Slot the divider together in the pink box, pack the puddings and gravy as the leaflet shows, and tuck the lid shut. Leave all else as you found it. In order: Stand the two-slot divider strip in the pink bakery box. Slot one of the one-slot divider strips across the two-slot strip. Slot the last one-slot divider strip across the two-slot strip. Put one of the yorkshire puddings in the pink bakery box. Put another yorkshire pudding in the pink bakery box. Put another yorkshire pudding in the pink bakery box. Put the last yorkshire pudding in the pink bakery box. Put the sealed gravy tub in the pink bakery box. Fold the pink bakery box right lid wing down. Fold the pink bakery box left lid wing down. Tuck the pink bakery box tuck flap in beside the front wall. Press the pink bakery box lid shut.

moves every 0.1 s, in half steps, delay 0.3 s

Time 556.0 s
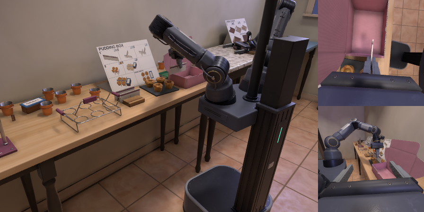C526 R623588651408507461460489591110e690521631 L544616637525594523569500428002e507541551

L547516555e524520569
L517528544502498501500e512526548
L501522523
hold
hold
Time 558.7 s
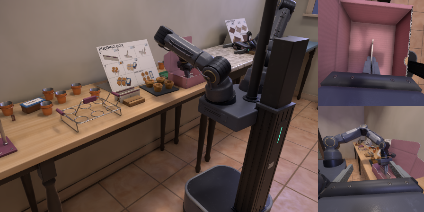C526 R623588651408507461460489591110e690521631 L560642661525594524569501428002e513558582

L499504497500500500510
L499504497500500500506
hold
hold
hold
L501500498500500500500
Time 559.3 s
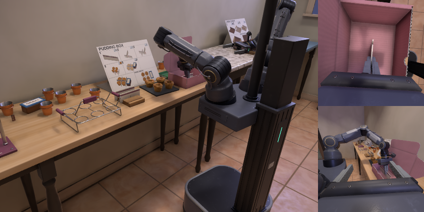C526 R623589651408507461460489591110e690521631 L560642661525594524569501428002e512559582

hold
hold
hold
hold
hold
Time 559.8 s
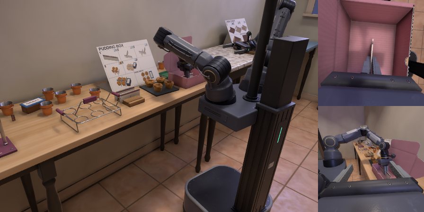C526 R623588651408507461460489591110e690521631 L560643661525594524569500428006e512559582

hold
hold
L501484498500500500516
L501468498
L501448496
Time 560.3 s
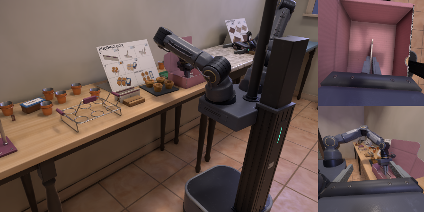C526 R623588651408507461460489591110e690521631 L560643661525594524569500428006e512559582

L500436494500500500524
L501424485
L494420473
L468446450
L439476430500502500500e467484422
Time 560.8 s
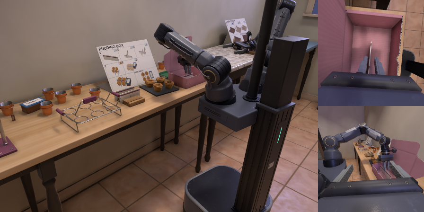C526 R623589651408507461460489591110e690521631 L560632660524594524569500428028e513554579

L423496420e462494412
L417500418e465494407
L417500418e474492405
L419500419e480494407
L415500420e486496407
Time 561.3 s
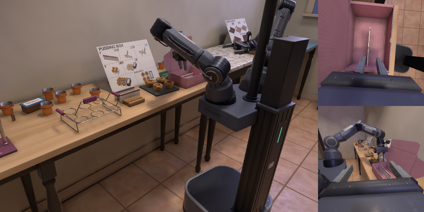C526 R623588651408507461460489591110e690521631 L547622645524594524569501427030e508546563

L416498422e491498413
L415498424
L415498426
L415498426500500500500
L413498425
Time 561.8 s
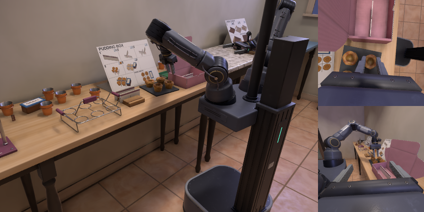C526 R623588651408507461460489591110e690521631 L525622624525594524569500427030e503545538

L413498425e503512438
L412498427
L412498427
L412498427
L413498425
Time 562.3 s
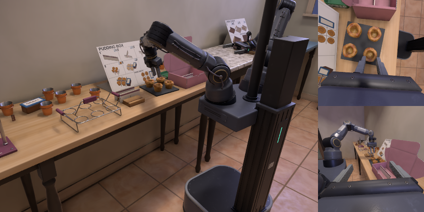C526 R623588651408507461460489591110e690521631 L502622605525594524569500427030e504545519

L414498428e498522468
L414498428
L411498425
L411498425
L416502428500502500500
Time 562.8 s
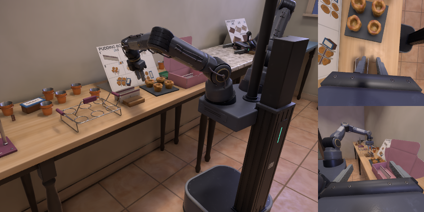C526 R622588651408507461460489591110e690521631 L479622586525594524569500427030e505549508

L439516449
L462530469
L485524487
hold
hold
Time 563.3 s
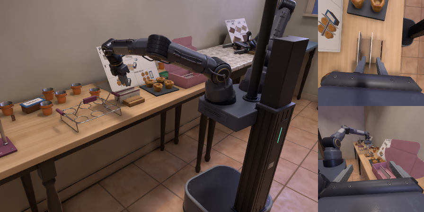C526 R622588651408507461460489591110e690521631 L459624570526594524568500427030e503556505

hold
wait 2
L502496501
hold
hold
L503498499
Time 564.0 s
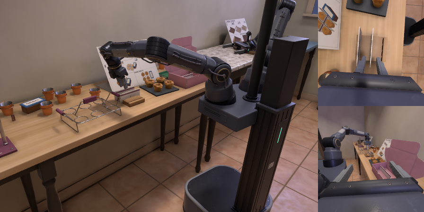C526 R622588651408507461460489591110e690521631 L458626569525594523568500427030e502558505

hold
L504502499
L509522505e497514495
L515542511e496522492
L517550512
L515546511
L513544511
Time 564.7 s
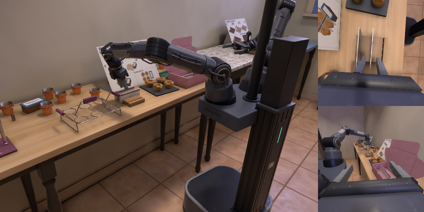C526 R622588651408507461460489591110e690521631 L459629570525594523568500427030e502558505

L512538508
L509522505
L506508502
hold
L501498498499500502470
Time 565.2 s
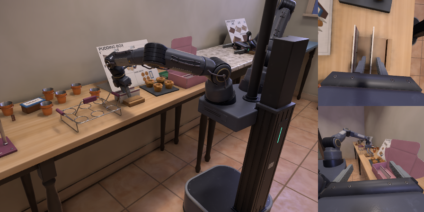C526 R622588651408507461460489591110e690521631 L462641573526594523568500427030e500564505

hold
hold
L503498499
hold
hold
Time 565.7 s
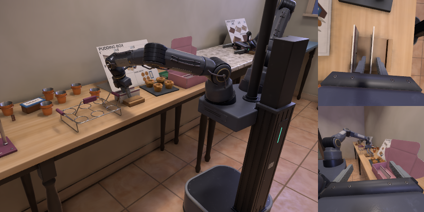C526 R622588651408507461460489591110e690521631 L462641573525594523568500427030e500564505

hold
hold
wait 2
L503476499
L503452499
L504430501
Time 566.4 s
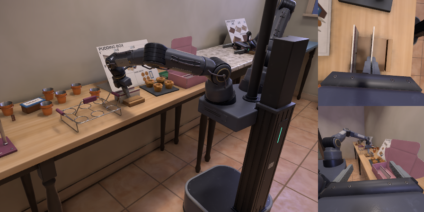C526 R622588651408507461460489591110e690521631 L462641573525594523568500427002e500564505

L509426505501496498500e513468498
L531438521501486498500
L557460538500476500500
L580476551500468500500
L588484558500462500500
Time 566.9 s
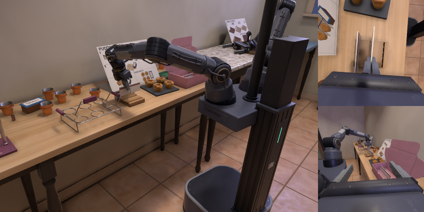C526 R622588651408507461460489591110e690521631 L463629573525594523569500427002e502557505

L591488561500460500500e531446508
L593488562500460500500
L591488561503460499500
L591488561501460498500
L592488560501462498500
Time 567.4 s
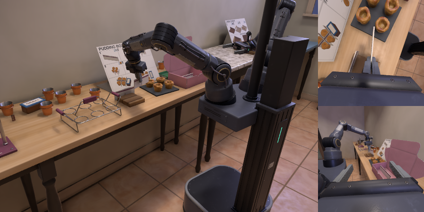C526 R622588651408507461460489591110e690521631 L481623586516594529587500450002e510543505

L590488559500462500500
L590488559500460500500e531454554
L588488558500460500500e526464557
L590488559500460500500e524470562
L592488560500460500500e521474570
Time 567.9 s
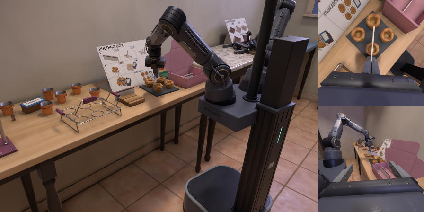C526 R622588651408507461460489591110e690521631 L505620603505594534599500483002e519528516

L592488560500460500500e515482576
L590490561501460498500
L585492561501460498500
L584494565500460500500
L583494569500460500500
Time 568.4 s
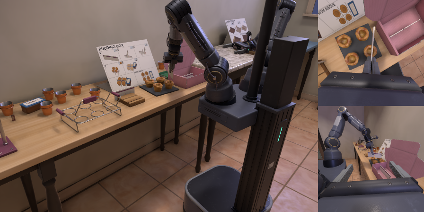C526 R623588651408507461460489591110e690521631 L528617619493594533598501518002e524521533

L580496570502460501500e521518610
L578496572502460501500
L573500572500462500500
L547514562500472500500
L519528546503484499500
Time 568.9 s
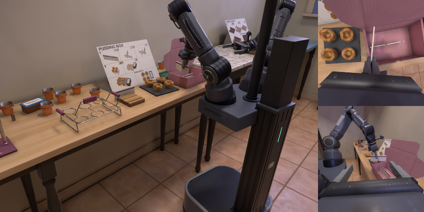C526 R623588651408507461460489591110e690521631 L550616636482594529586501551002e528522559

L500522525503492499500
hold
L501498498
hold
hold
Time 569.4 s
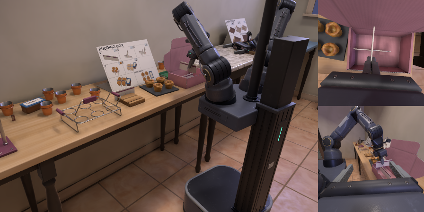C526 R623589652408507461460489591110e690521631 L560620651476594524572500569002e535529579

hold
L497500495
L496500494
hold
hold
hold
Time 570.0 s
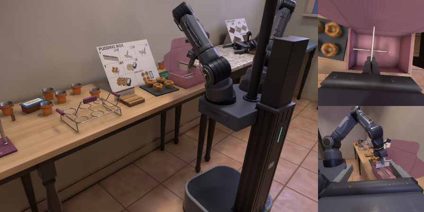C526 R623589652408507461460489591110e690521631 L560620651476594525572500569002e535529579

L492510506
L485524514
L486532512
L494532504
L498530499
L499526497
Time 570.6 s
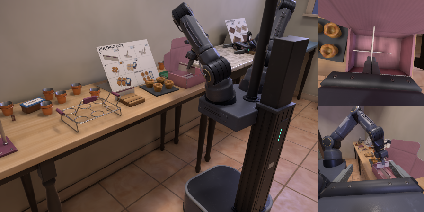C526 R623589651408507461460489591110e690521631 L558623652476594524572500569002e535530580

L501524498
L501524498e496516513
L499528497e495518515
L499532496e497518516
L499536496
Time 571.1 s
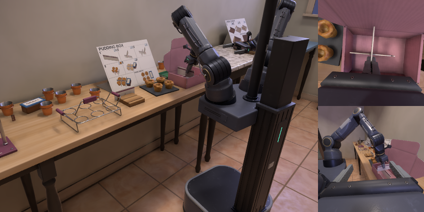C526 R623589652408507461460489591110e690521631 L557631653476594525572500569002e535533584

L499536496
L501530498
L501520498
L501510498
hold
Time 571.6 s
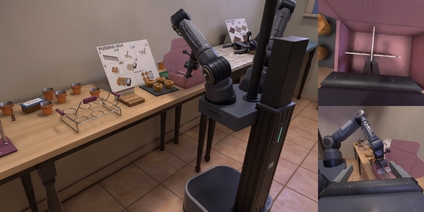C526 R623589652408507461460489591110e690521631 L557640653476594524572500569002e534538588

hold
L499502497498500499520
hold
hold
hold
hold
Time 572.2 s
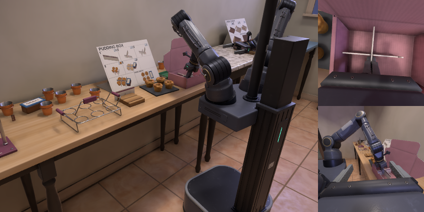C526 R623589651408507461460489591110e690521631 L557642653476594525572501569002e535539589

hold
L499494497
L499472497
L501444496
L504424493
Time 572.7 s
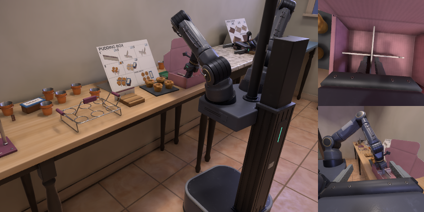C526 R623589652408507461460489591110e690521631 L557642653476594524572501569022e534539589

L504418487
L485430474500508500500e482468446
L460452462500518500508
L432474450500528500500
L417490444501534498500
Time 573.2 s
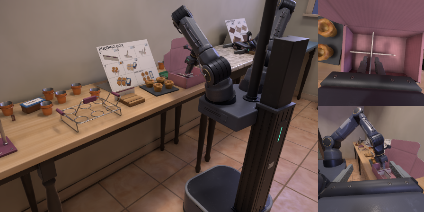C526 R623589652408507461460489591110e690521631 L558628652476594524572501569022e535532582

L414498440501536498500
L410498439500536500500
L410498439500538500500e461500405
L412500440500536500500e465506409
L412500440500536500500e472510413
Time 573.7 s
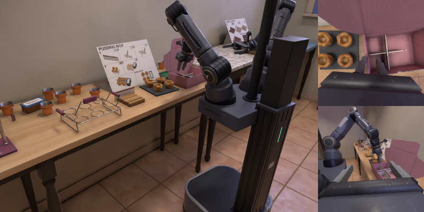C526 R623588651408507461460489591110e690521631 L541622640483594530587500549030e525526561

L414498440500536500500e477514417
L412498440502538501500e475520420
L412498440502538501500e476526425
L412498440500536500500e476532433
L410498439499536502500e474540437
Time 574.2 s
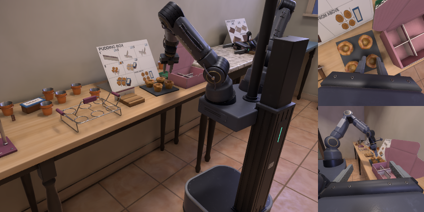C526 R623589651408507461460489591110e690521631 L518622625494594533598500519030e517528537

L410498439499538502500
L415500439500538500500
L413500438500538500500
L413498438502536501500
L414498440502536501500
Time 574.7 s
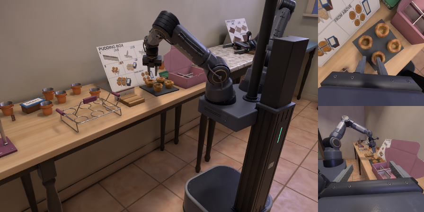C526 R623588651408507461460489591110e690521631 L495621609505594534599500486030e510536519

L413498438499536502500e474554483
L413500438499536502500
L415500439499536502500
L415498439499538502500
L417500444499536502500
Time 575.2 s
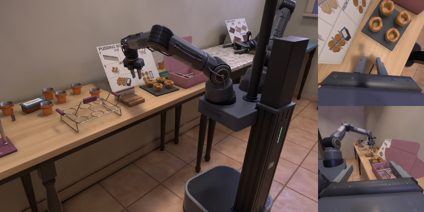C526 R622588651408507461460489591110e690521631 L472621593516594531589500454030e504549511

L438518459500528500500
L466532476500518500500
L489524490499510502500
L497508497
hold
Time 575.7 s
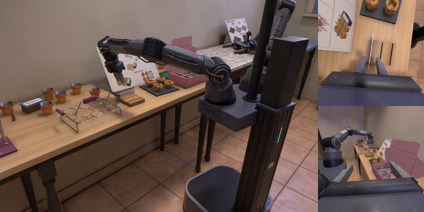C526 R622588651408507461460489591110e690521631 L451623579525594525571500430030e498561515

L502498501
hold
hold
L504496499
L504496501
hold
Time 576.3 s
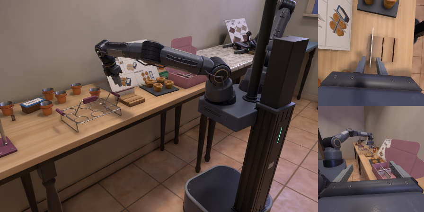C526 R622588651408507461460489591110e690521631 L449626578525594524568500427030e496564516

hold
L503498499
hold
L506510502
L510534508
L515550511e493526496
L515550511
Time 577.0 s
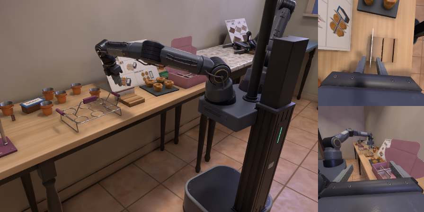C526 R622588651408507461460489591110e690521631 L449626578525594524568500427030e497564516

L513544511
L513540511
L510530508
L505514504
hold
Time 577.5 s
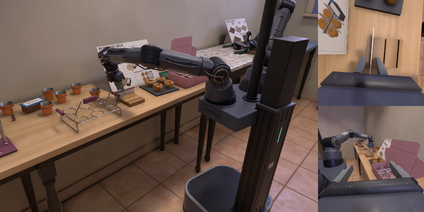C526 R622588651408507461460489591110e690521631 L452637581525594524568500427030e495568516

hold
L503496499500498500470
hold
hold
hold
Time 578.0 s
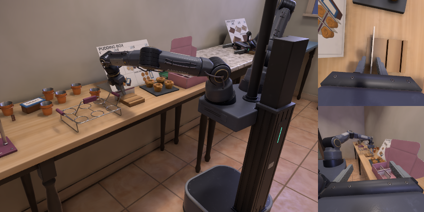C526 R622588651408507461460489591110e690521631 L453641582525594524568500427030e495570516

hold
hold
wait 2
L501476498
L503452499
L504432501
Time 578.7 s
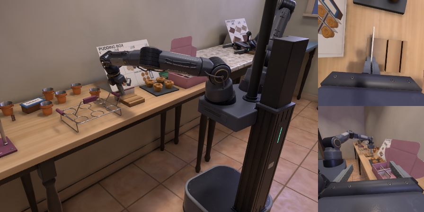C526 R622588651408507461460489591110e690521631 L453641582525594524568500427002e495570516

L510428503500498500500
L531440514500490500500e514462488
L560458528500480500500e521458475
L582476537500474500500
L595482544500468500500
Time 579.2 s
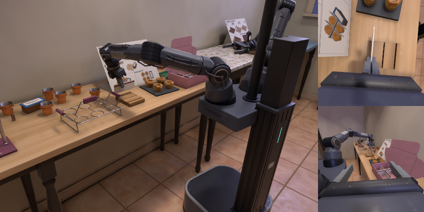C526 R622588651408507461460489591110e690521631 L454629582525594524569500428002e497563516

L598486547501468498500
L600488547501466498500
L600488547501466498500e530448506
L598488547500468500500e529450514
L598486547500468500500
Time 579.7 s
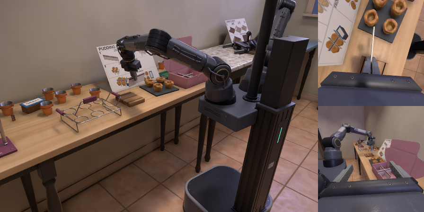C526 R622588651408507461460489591110e690521631 L474622592518594529584501446002e504550511

L596488546500466500500
L598488547501466498500
L599488545500466500500
L597488544500466500500
L598488549500466500500e528464555
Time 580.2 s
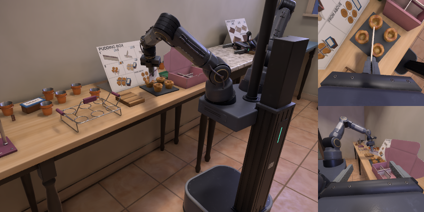C526 R622588651408507461460489591110e690521631 L499620605508594533596501473002e512535515

L595490550501466498500e520476561
L590490553501466498500e516482568
L589492556500466500500e514488578
L588494558500466500500e513496588
L586494564500466500500
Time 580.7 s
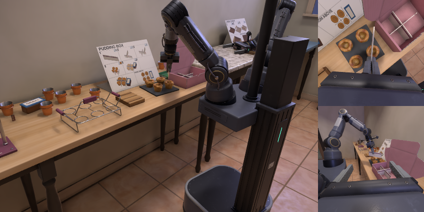C526 R623589651408507461460489591110e690521631 L524617618498594534600501503002e521524529

L582494565500466500500
L579496568500466500500
L580498570502466501500
L576498571502468501500e540522603
L577498574502468501500e547528602
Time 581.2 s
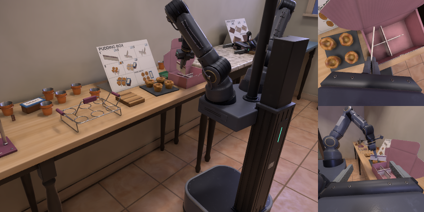C526 R623589651408507461460489591110e690521631 L546616634488594532594501533002e525523553

L573500572501466498500e555530596
L571502572501468498500e563532590
L545516561502476501500e548532572
L519528546502486501500
L501522523
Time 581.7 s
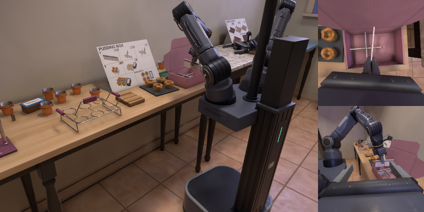C526 R623589652408507461460489591110e690521631 L567616654479594527580501560002e537529580

L498508508
hold
L499500496500500500500
L499502497
L492512506
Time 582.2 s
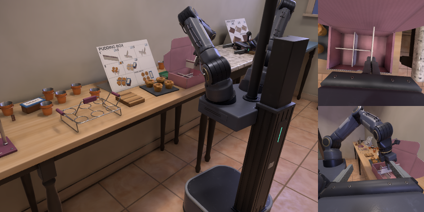C526 R623589652408507461460489591110e690521631 L573620664476594525572500569002e544534591

L486522512
L487532508
L495532503
L498530499
L499526497
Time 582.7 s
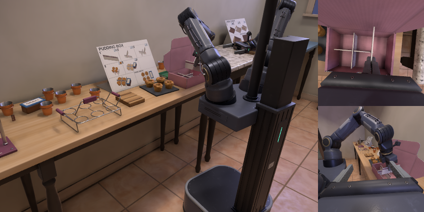C526 R623589652408507461460489591110e690521631 L571623666476594524572501569002e544536593

L499524497
L501524498
L499528497
L499532497
L499534496e498522514
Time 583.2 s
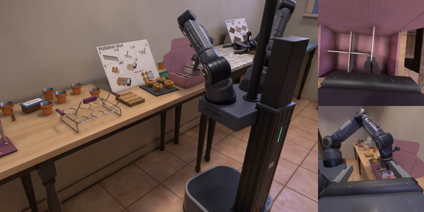C526 R623589652408507461460489591110e690521631 L570631667476594524572500569002e544539596

L501534496
L501530496
L501520498
L499510497
hold
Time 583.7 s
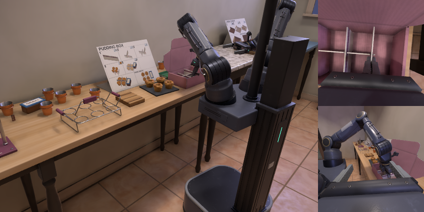C526 R623589652408507461460489591110e690521631 L570639666476594524572501569002e544544599

hold
hold
L499504497497500497520
hold
hold
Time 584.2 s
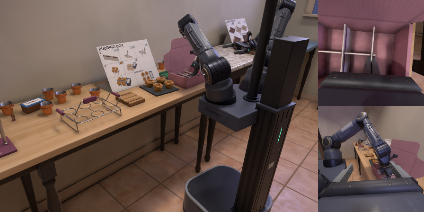C526 R623589651408507461460489591110e690521631 L571642667475593526572500569002e545544600

hold
hold
L501496496500500500500
L499482496
L499456497
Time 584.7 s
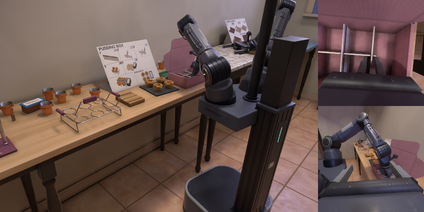C526 R623589652408507461460489591110e690521631 L570643667476594524572500569022e544545600

L501430496
L505414491
L497420476500506500500e484462459
L474442456500514500500e463464446
L450466440498522499540
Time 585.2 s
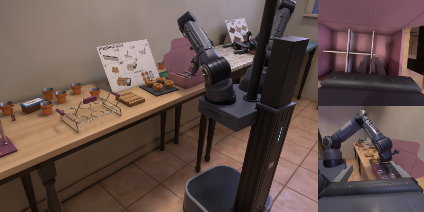C526 R623589652408507461460489591110e690521631 L571632666476594524572500569022e544541597

L433480430498530499540
L424492425498534499540
L422496422497536497540
L423496420497536497535e442486399
L421494420498534499500e450488395
